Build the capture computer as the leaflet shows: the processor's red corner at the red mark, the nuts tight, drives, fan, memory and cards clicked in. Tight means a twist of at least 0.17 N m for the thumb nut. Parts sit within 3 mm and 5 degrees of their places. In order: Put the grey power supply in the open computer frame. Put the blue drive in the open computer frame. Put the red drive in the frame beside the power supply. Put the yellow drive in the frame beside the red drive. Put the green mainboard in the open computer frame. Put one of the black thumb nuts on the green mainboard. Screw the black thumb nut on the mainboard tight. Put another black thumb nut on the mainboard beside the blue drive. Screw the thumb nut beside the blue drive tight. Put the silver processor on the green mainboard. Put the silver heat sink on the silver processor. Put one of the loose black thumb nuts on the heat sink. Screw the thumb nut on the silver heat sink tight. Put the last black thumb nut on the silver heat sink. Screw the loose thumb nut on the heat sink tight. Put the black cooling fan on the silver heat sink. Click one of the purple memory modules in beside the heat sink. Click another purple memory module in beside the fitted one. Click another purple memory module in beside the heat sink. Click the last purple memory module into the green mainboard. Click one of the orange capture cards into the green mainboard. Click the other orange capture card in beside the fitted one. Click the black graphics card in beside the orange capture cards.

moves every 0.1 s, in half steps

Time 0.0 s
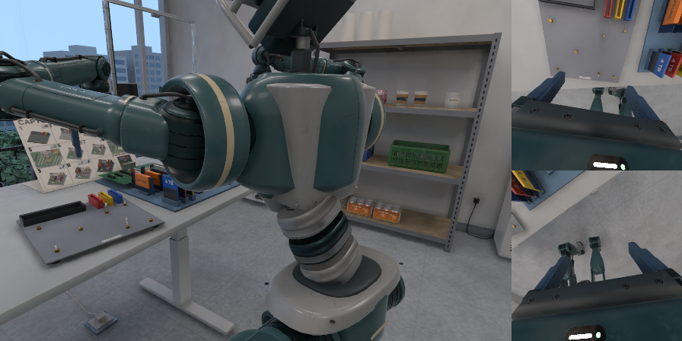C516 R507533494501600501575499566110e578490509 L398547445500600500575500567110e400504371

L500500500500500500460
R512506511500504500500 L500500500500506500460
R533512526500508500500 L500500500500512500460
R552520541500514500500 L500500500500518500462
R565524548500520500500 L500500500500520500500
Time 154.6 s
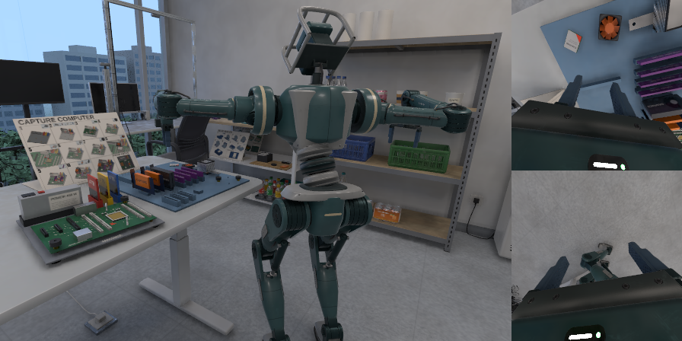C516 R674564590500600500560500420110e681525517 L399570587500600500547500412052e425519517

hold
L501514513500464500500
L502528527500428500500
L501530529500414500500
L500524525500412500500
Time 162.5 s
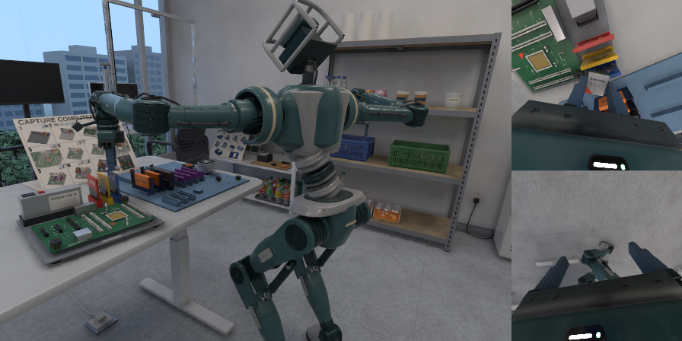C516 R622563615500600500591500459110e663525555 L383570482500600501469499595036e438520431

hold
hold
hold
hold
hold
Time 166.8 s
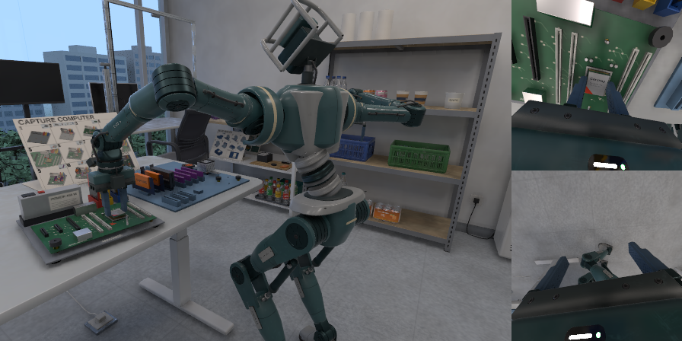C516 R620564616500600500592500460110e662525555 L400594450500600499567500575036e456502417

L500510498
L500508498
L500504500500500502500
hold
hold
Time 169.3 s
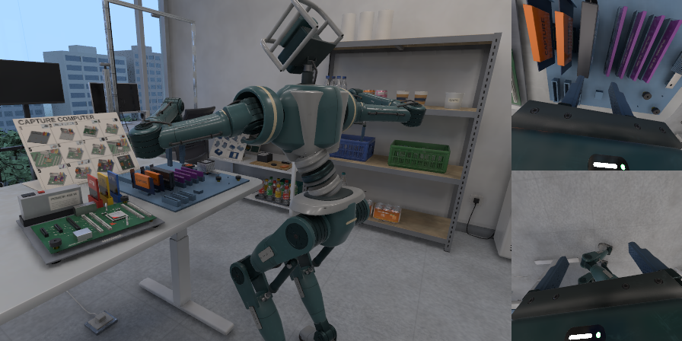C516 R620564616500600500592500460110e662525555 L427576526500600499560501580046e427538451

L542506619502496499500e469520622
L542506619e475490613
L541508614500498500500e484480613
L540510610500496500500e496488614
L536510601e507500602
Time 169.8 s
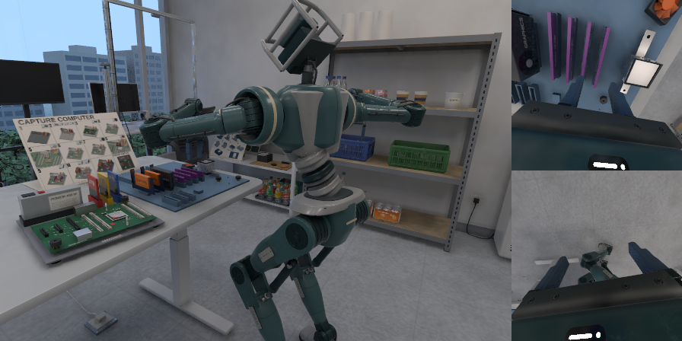C516 R620564616500600500592500460110e662525555 L438578558499600499557501582046e422539484

L532510592502498499500
L527508578
L524506565
L519506552
L513506540
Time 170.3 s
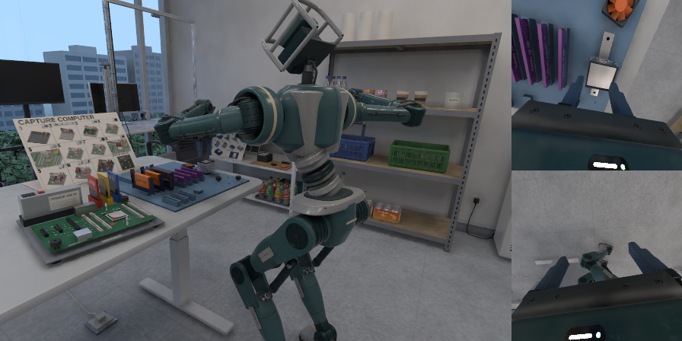C516 R620564616500600500592500460110e662525555 L444579575500600499557501582046e427540505

L507504522
hold
L500500500502498500500
hold
L500500500500500500500
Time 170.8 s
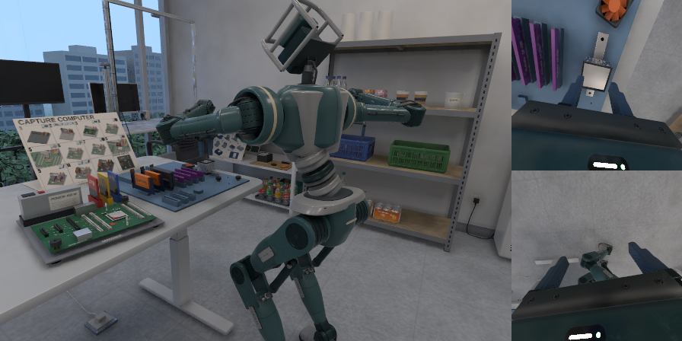C516 R620564616500600500592500460110e662525555 L445580578500600500556500583046e428540507

L500500500500500500530
hold
hold
hold
hold
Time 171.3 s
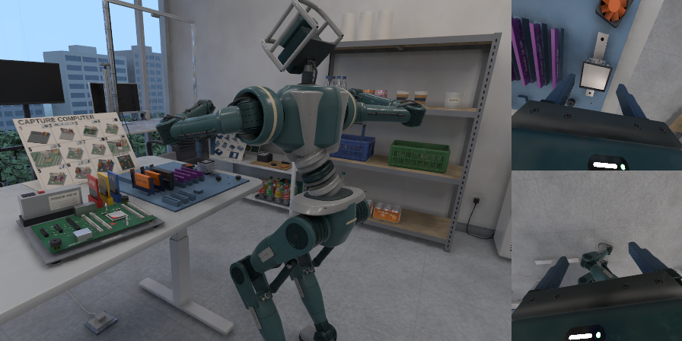C516 R620564616500600500592500460110e662525555 L445580578500600500556500583076e428540507

hold
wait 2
L495518497
L493536494498500501500
L495546495
L498546500
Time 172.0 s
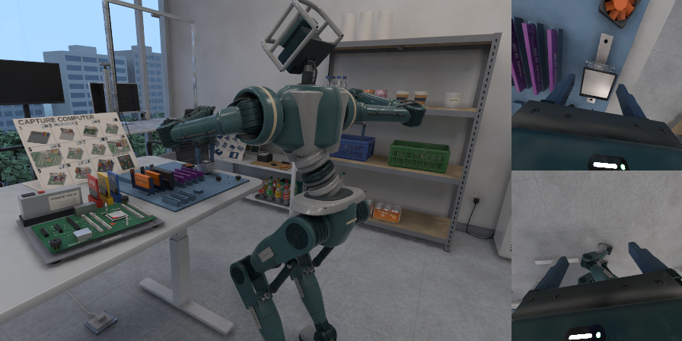C516 R620564616500600500592500460110e662525555 L444588577499600499556502583076e428543506

L500538500
L502526500
L500514500
hold
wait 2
L500500500500500500460
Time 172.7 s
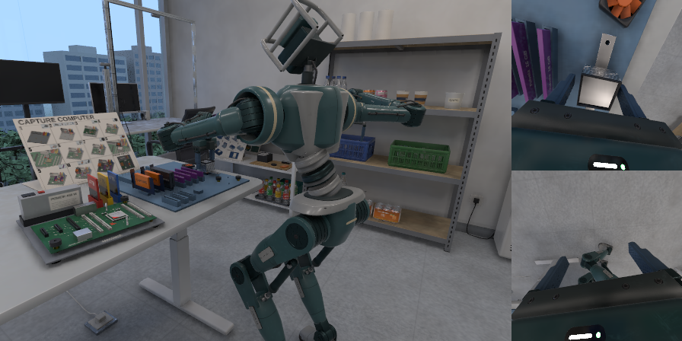C516 R620564616500600500592500460110e662525555 L444592577499600499556501583076e428546505

L500500500500500500460
L500500500500500500460
L500500500500500500460
L500500500500500500460
L500500500500500500490
L500500500500500500490
L500500500500500500490
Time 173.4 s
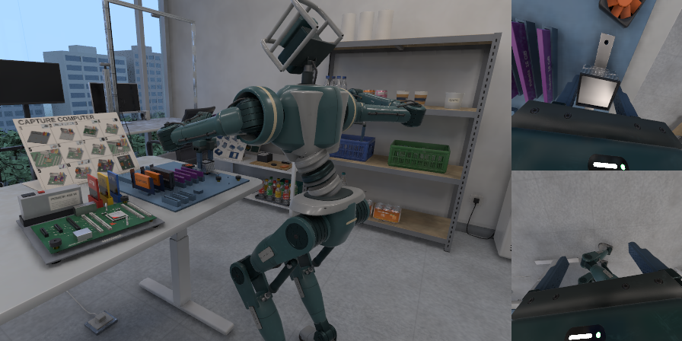C516 R620564616500600500592500460110e662525555 L444592577499600499556501583057e428546505

hold
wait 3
L500480500
L500458498
L498442491
L492438480e487468487
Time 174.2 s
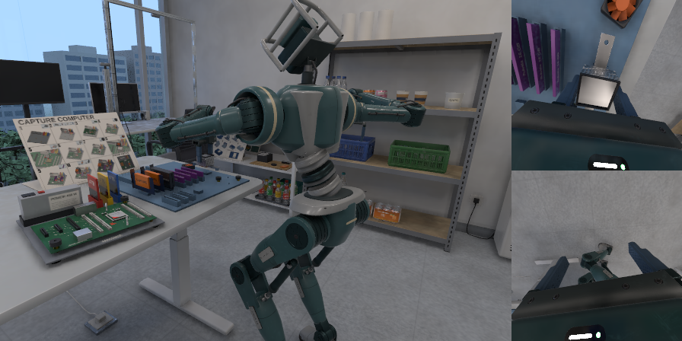C516 R620564616500600500592500460110e662525555 L444585576499600499556501583057e428543505

L486444462e481464469
L479454442e476462445
L471464415500502500500e475466416
L465470397e479474396
L462474390500502500500
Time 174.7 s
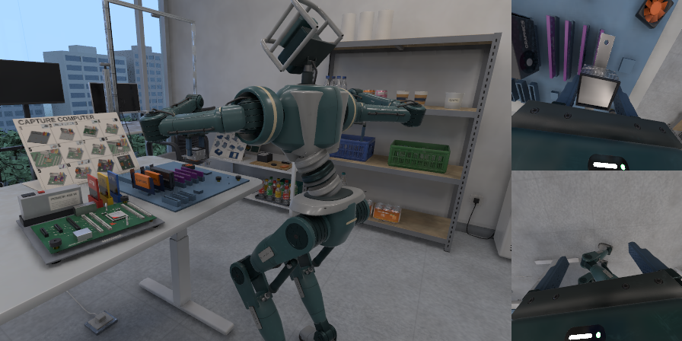C516 R620564616500600500592500460110e662525555 L436573555499600500557501582057e422534486

L461474388500504500500
L460474384498504500500
L462476384498504500500
L460480384498504500500
L460482384500504500500
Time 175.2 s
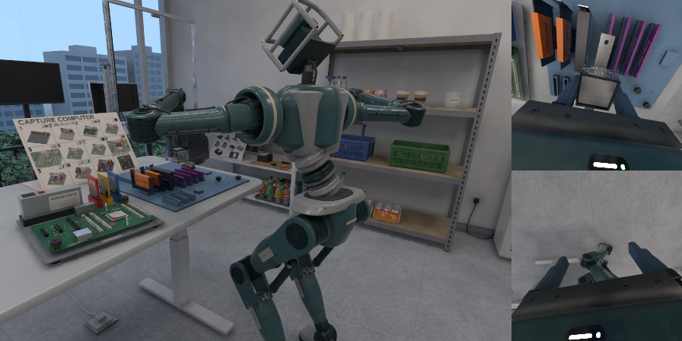C516 R620564616500600500592500460110e662525555 L426567523499600500560501580057e425529453

L460482384500504500500
L460484384498504500500
L459484386498504500500
L459482386500504500500
L460482384500504500500
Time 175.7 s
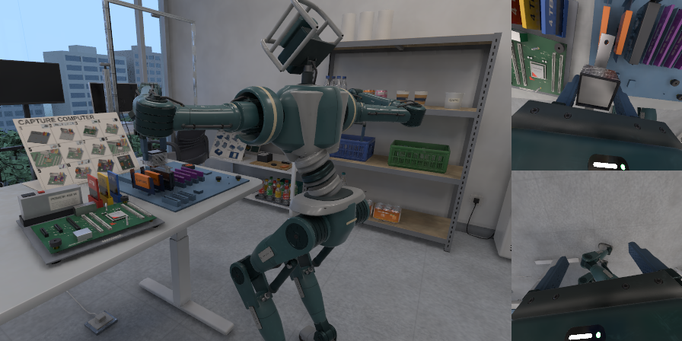C516 R620564616500600500592500460110e662525555 L414562491500600500563500577057e442519425

L460482384
L461484386500502502500e564478454
L462488390500504502500e556486464
L470498409e540492477
L476514429498502500500
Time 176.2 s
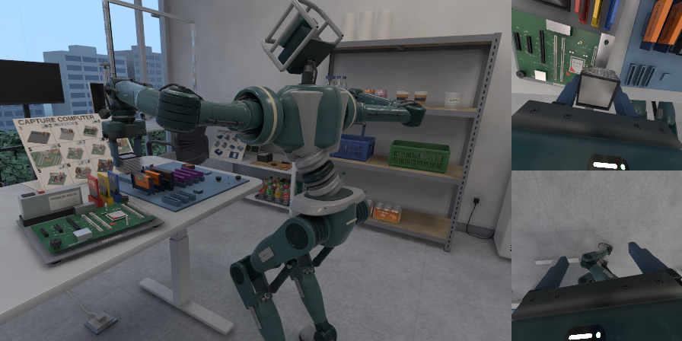C516 R620564615500600500592500460110e662525555 L405561463499600501565500576057e459514412

L480536444
L482554453
L485558459
L489554467
L492546473
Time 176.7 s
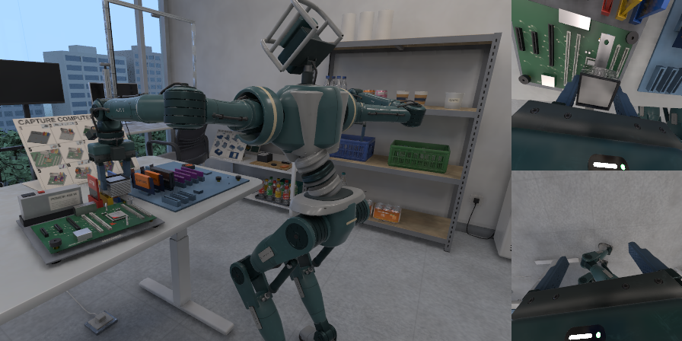C516 R620564616500600500592500460110e662525555 L401575451500600500566500575057e463513410

L492534480
L496518489
hold
hold
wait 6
L500500502500502500500
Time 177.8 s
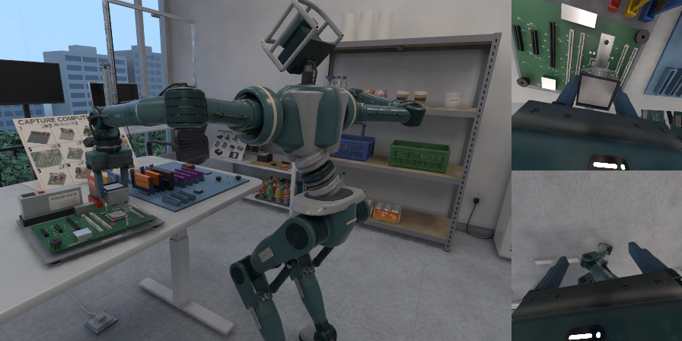C516 R620564616500600500592500460110e662525555 L400579449500600500566500575057e464513410

L498504501
L498508501
L500510502
L500510500500502500500
L500508500
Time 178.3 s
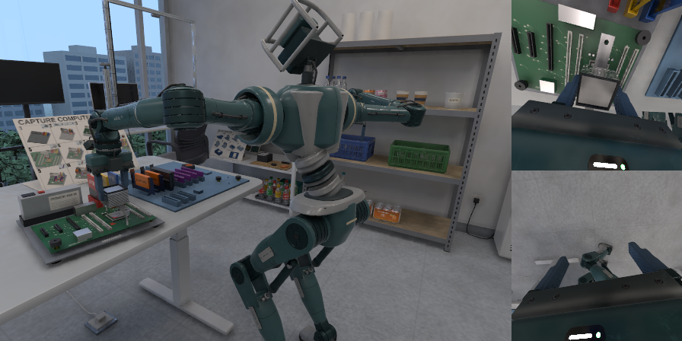C516 R620564616500600500592500460110e662525555 L400581449500600500567500574057e463513411

L500508500
L500510500
L500510500
L502508500
L502508500
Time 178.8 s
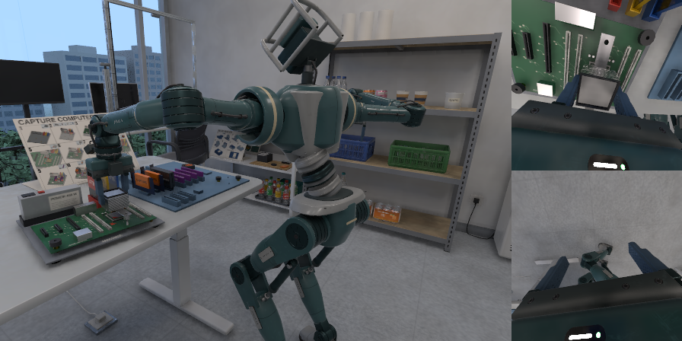C516 R620564616500600500592500460110e662525555 L400584449500600500567500574057e462513411

L500508500
L500510500
L500510500
L500508500
L500508500
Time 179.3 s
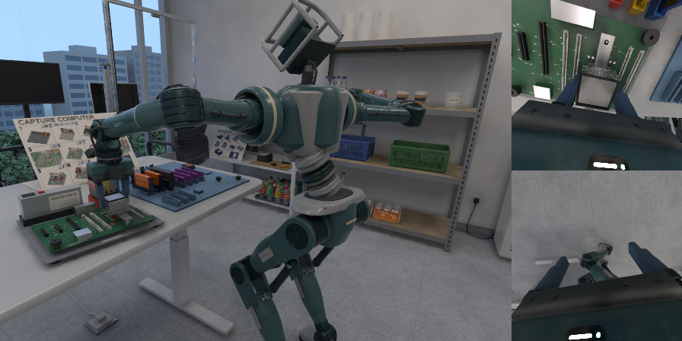C516 R620564616500600500592500460110e662525555 L400587449500600500567500574057e462513411

L500508500
L500506502
L500504502
L500502500
L500502500
hold
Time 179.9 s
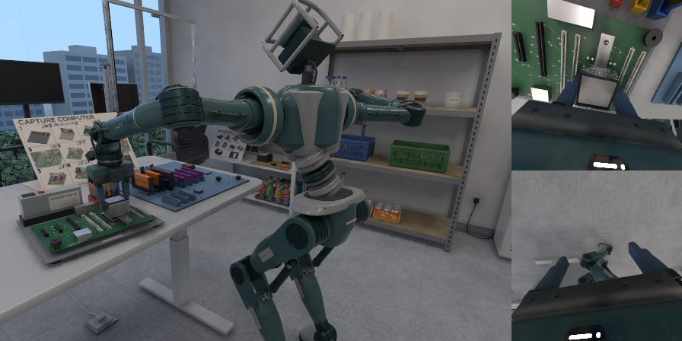C516 R620564616500600500592500460110e662525555 L400589450500600500567501574057e461513412

hold
L500502500500500500510
L500500500
hold
L500494502e503510497
L500472502500502500500e507504496
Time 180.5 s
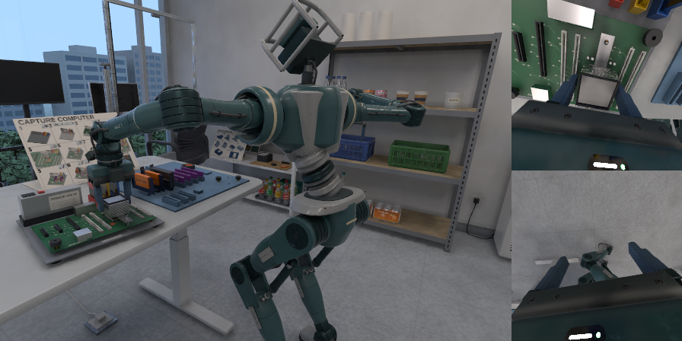C516 R620564616500600500592500460110e662525555 L400588450500600499567501574067e461514411

L499448504e507496497
L502440511500502500500e505500497
L501446523500504500500e498498501
L503464542500506500500e484504508
L506480563500512498500e472512514
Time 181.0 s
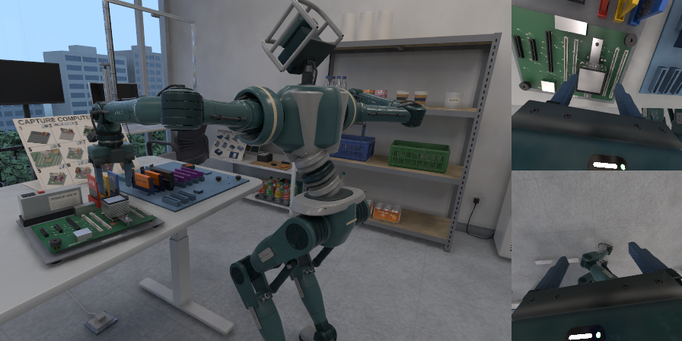C516 R620564616500600500592500460110e662525555 L400575455500600500570501572067e461514412

L509490591500520500500
L517500613500528500500
L523504620500532500500
L528504616500534500500
L534504609500536500500
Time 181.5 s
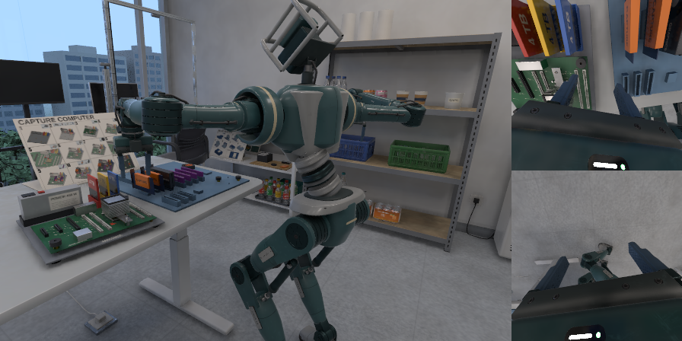C516 R620564616500600500592500460110e662525555 L405574484499600499586501551067e446519421

L538502601500536498500
L541502596502536499500
L546502591502536500500
L550502586500536500500
L554502583500536500500
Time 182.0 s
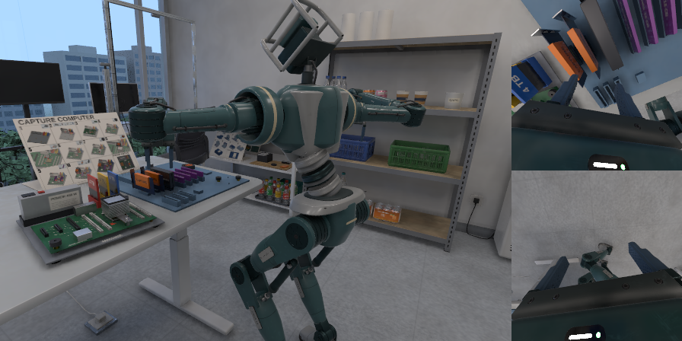C516 R620564616500600500592500460110e662525555 L417575510500600499598500519067e433525437

L561504582502536500500
L566504579500536500500e465516572
L570506576500536498500
L577510576500536498500
L585518574500534500500
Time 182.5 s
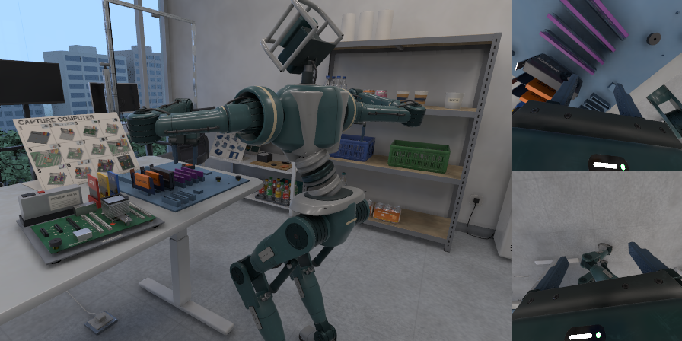C516 R620564616500600500592500460110e662525555 L435577532500600500599500485067e424531458

L590524571502532500500
L584524561500526498500
L578524551500522498500e497518582
L565528540502516500500
L551534528502510500500
